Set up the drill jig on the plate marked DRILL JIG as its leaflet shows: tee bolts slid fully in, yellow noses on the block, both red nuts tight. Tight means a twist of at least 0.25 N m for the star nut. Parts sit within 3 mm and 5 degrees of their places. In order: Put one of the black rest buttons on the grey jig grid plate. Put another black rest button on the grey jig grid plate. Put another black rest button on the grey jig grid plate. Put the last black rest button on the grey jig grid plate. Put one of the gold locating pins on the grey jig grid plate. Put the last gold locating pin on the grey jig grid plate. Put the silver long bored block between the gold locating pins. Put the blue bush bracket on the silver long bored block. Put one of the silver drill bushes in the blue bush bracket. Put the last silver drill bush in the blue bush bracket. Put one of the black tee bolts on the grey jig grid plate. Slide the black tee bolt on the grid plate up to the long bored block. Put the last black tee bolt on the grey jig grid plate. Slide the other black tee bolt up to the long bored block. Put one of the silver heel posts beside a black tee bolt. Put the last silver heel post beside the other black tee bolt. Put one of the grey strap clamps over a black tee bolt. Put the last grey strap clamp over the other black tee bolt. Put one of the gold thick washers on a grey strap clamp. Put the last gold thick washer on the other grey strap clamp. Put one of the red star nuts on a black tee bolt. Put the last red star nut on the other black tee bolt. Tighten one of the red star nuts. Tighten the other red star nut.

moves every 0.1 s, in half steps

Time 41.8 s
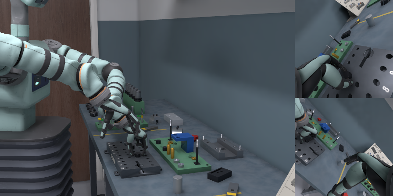C511 R478577499500600500598500521081t513490603i518589604m503590605e398506456 L491613554500600500400500499015t513480605i513442606m506463554e462548627

Lt500501500m500501507
Lm500500505
L499486503t500501500i500499500m499500504
L497466504500502500500
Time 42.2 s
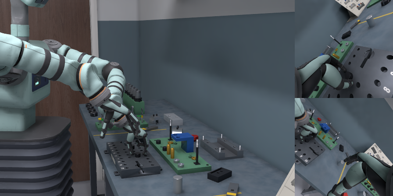C511 R478577499500600500598500521081t513490603i518589604m503590605e398506456 L491611554501600500400501500017t513481605i513440606m505464561e462548627

L505454518500508500500
L517454545500516500500m500500501
L528464571498522501500
L535482585498526501500e510480596
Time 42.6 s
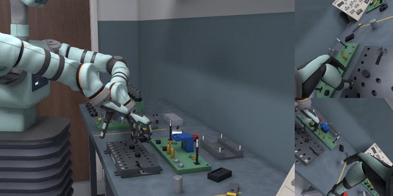C511 R478577499500600500598500521081t513490603i518589604m503590605e398506456 L496602565500600499401501513018t513482605i513439606m505464562e466543640

L538494591501528502500
L538498591501528502500
L537498589500528500500
L538496591500528500500
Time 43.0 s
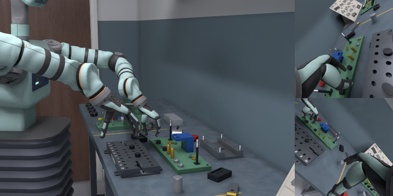C511 R478577499500600500598500521081t513490603i518589604m503590605e398505456 L504602585500600500406500535018t513482605i513439606m505464562e464540661

L535504585500526500500
L532520576500522500500
L523530553500518500500
L509534527500510500500
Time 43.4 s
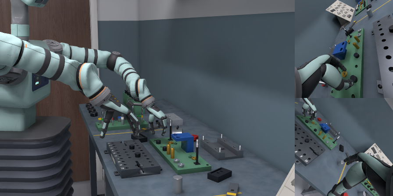C511 R478577499500600500598500521081t513490603i518589604m503590605e398505456 L511608599500600500413500549018t513482605i513439606m505464562e460540674

L499524507500504500500
L498510501
L497500499
hold
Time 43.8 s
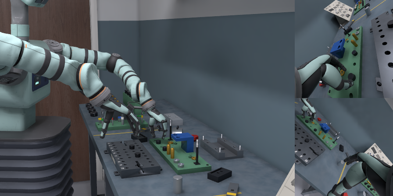C511 R478577499500600500598500521081t513490603i518589604m503590605e398505456 L511610599500600500413500550018t513482605i513439606m505464562e459542675

hold
L496508502e503500496
L496520502
L496520502
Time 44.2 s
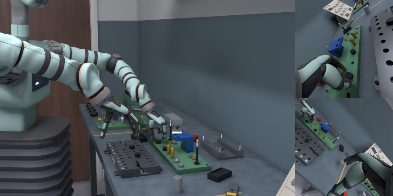C511 R478577499500600500598500521081t513490603i518589604m503590605e398506456 L511613599500600500413500550018t513482605i513439606m505464562e460543674

L499514503
L499506503
L496500502
hold
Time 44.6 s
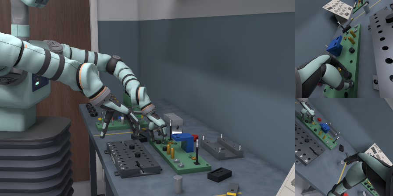C511 R478577499500600500598500521081t513490603i518589604m503590605e398506456 L511615599500600500413500550018t513482605i513439606m505464562e459545674

hold
Lt500497500i500504500
Lt500495500i500506500
Lt500495500i500506500
Lt500495500i500506500
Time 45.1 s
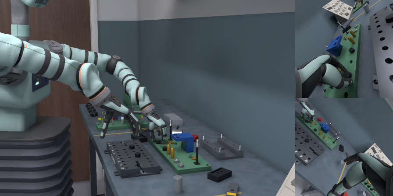C511 R478577499500600500598500521081t513490603i518589604m503590605e398506456 L511615599500600500413500550011t513477605i513445606m505464562e459545674

Lt500496500i500507500
Lt500496500i500502499
Lt500498499i500505498
Lt500494498i501509497m500500499
Lt500490497i501513497m500500497
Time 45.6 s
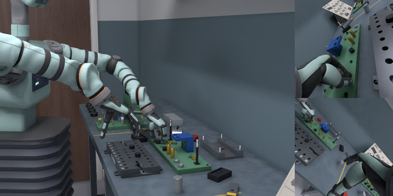C511 R478577499500600500598500521081t513490603i518589604m503590605e398506456 L511615599500600500413500550008t513476604i513447605m505464562e459545674

Lt501489497i502513496
L496494502m500500497
L496484502m500500497
L497472504
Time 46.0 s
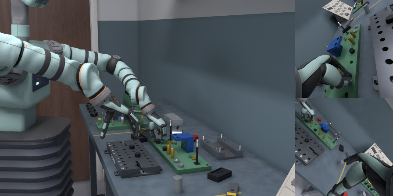C511 R479577499500600500598500521081t513490603i518589604m503590605e398506456 L511614599500600500413500550007t513475604i513448605m505463559e460544674

L496464502500502500500t500491497i501510497m500500497
L488458495500504500500t500494498i501506498
L468458478500506500500t500495499i501505499m500500498
L447464462500510500500
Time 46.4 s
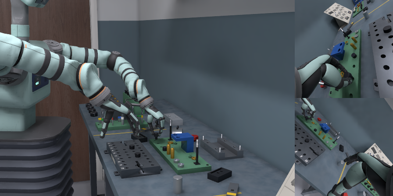C511 R478577499500600500598500521081t513490603i518589604m503590605e398506456 L507606597500600500415500552008t513476604i513448605m505463556e460539675

L431474450500516500500t500494499
L421484444500518500500t500493498i501507498
L418488441500516500500t500494498
L418490441499516503500t501493498e511502465
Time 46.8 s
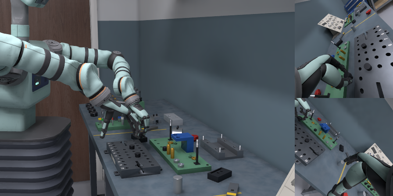C511 R478577499500600500598500521081t513490603i518589604m503590605e398506456 L491602585501600500421501562008t513476604i513448606m505463555e462539671

L424500445499516503500t501492498i501508497m500499499e511506460
L433510454500514500500t501490498i501509497
L456520471500510500500t501489497i501510497m500499498
L480526488500506500500t501488497i501511497
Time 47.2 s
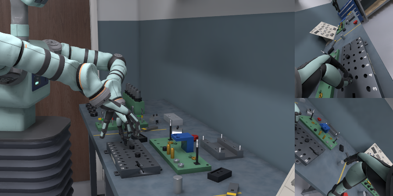C511 R478577499500600500598500521081t513490603i518589604m503590605e398505456 L478605574500600500428500569008t513476604i513448605m505462554e463543663

L492518497t501490497i502509497
Lt501494499i501506499
L499496503498500501500t501495499i501505499m500500501
L499496503m500501502
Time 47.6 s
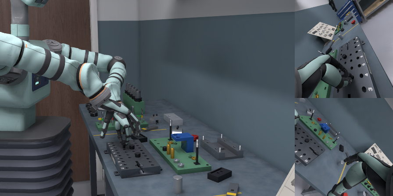C511 R478577499500600500598500521081t513490603i518589604m503590605e398505456 L477607574500600500429500570008t513476604i513447606m505462553e463545663

Lt500495499
Lm500500502
L498498501
L500502500
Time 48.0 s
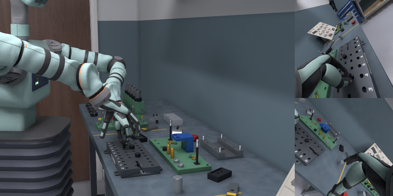C511 R478577499500600500598500521081t513490603i518589604m503590605e398505456 L477607574500600500429500570008t513476604i513447606m505463555e463545663

L500504500
L498506501
L498506501
L497506504
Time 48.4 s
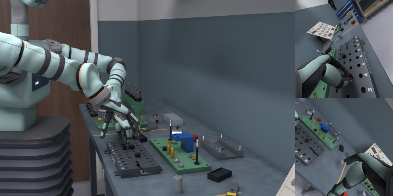C511 R478577499500600500598500521081t513490603i518589604m503590605e398505456 L477609573500600500429500570008t513476604i513447606m505463556e463546663

L497508504
L499508503
L498506501
L496504502
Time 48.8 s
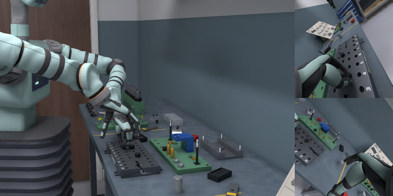C511 R478577499500600500598500521081t513490603i518589604m503590605e398505456 L477612574500600500429500570008t513476604i513447606m505463556e462548663

L496502502
hold
L499498503502500499500
hold
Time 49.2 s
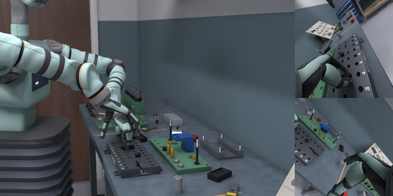C511 R478577499500600500598500521081t513490603i518589604m503590605e398505456 L477612574500600500429500570008t513476604i513447606m505463556e462548662

hold
Lt500496499i500505499
Lt500499500i500502500
Lt500501500i500499500
Lt500501500i500499500
Lt500502500i500498500
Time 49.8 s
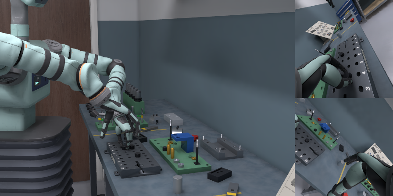C511 R478577499500600500598500521081t513490603i518589604m503590605e398505456 L477612574500600500429500570011t513477605i513445606m505462556e462548662

Lt500503500i500497500
Lt500506500i500493499m500500501
Lt500504500i500495499m500501503
Lt500501500m500501504
L498488501500498500500t500501500m500500504
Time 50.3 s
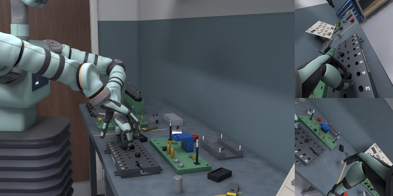C511 R478577499500600500598500521081t513490603i518589604m503590605e398505456 L477612574500600500429500570018t513482605i513440605m505463558e462548662

L500466504500492500500i500499500m500500504
L507450514499476498500m500500502
L522454534500450500500e505476509
L533466550500432500500m500500501e503482505
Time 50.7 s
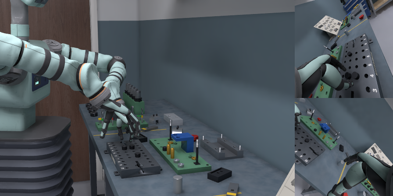C511 R478577499500600500598500521081t513490603i518589604m503590605e398505456 L480604577500600500416500554019t513482605i513439605m505463562e463544663

L538480557500426500500e503490501
L542490559500424500500e503494496
L545494560502424499500e503494494
L541494558502430499500e504492491
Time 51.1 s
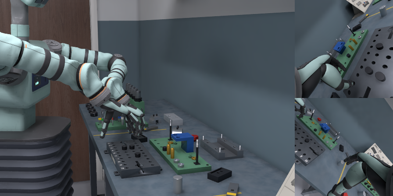C511 R478577499500600500598500521081t513490603i518589604m503590605e398505456 L489602590500600499400500500019t513482605i513439605m505463562e463542664

L532496549502446499500e503492494
L523496535502464499500
L511496517
hold
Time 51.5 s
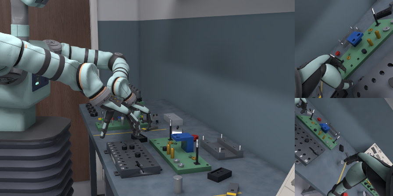C511 R478577499500600500598500521081t513490603i518589604m503590605e398506456 L495601597500600500404500472019t513482605i513439605m505463562e464541663

L497498504
hold
B500500497
B500500486
B500501470
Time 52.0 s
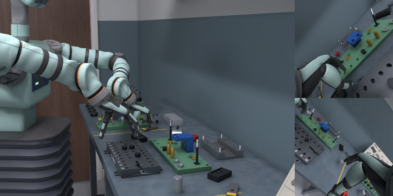C511 R477577497500600500598500519081t513490603i518589604m503590605e396506455 L495601595500600500404500474019t513482605i513439605m505463562e465541662

B500501454
B500501443
B500501439
L498496501 B499501440
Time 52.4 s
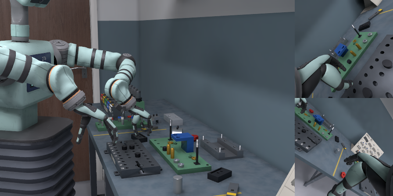C511 R461577482500600500600500503081t513490603i518589604m503590605e374506454 L495601576500600500401500490019t513482605i513439605m505463562e476541647

B499501447
B500501460
B500501477
hold
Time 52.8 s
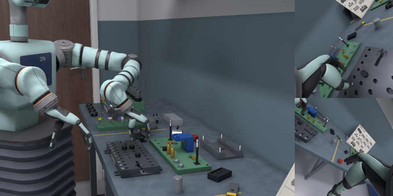C511 R447577473500600500600500491081t513490603i518589604m503590605e358506456 L492601562500600500400500502019t513482605i513439605m505463562e483540634

hold
hold
hold
hold
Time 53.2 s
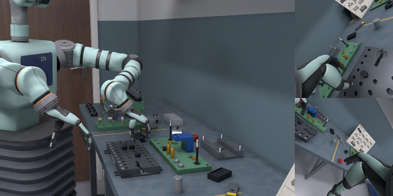C511 R447577473500600500600500490081t513490603i518589604m503590605e357506456 L492601562500600500400500502019t513482605i513439605m505463562e483540634

L505478506500486500500
L517462516500470500500
L535468529500452500500
L552482540500440500500
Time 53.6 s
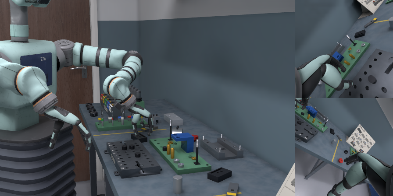C511 R447577473500600500600500490081t513490603i518589604m503590605e358506456 L497596565500600500402500480019t513482605i513439605m505463562e483536633

L557490540500438500500
L551496537500440500500e501454475
L548506540503440501500e492394441
L556508543502436499500e480384418
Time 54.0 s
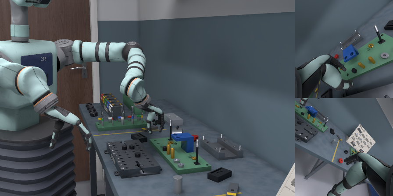C511 R447577473500600500600500490081t513490603i518589604m503590605e358506456 L509597574499600501422499438019t513483605i513439605m505463562e483522626

L550522535501438497500e474436419
L527552522499450498500e476496420
L512558510499470498500e484526443
L505544504e494534471
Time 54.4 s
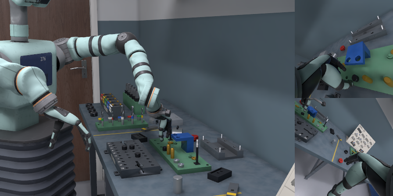C511 R447577473500600500600500490081t513490603i518589604m503590605e358505456 L516606578500600500450500413019t513483605i513439605m505463562e478517611

L498528505
L496510505500500500500
hold
hold
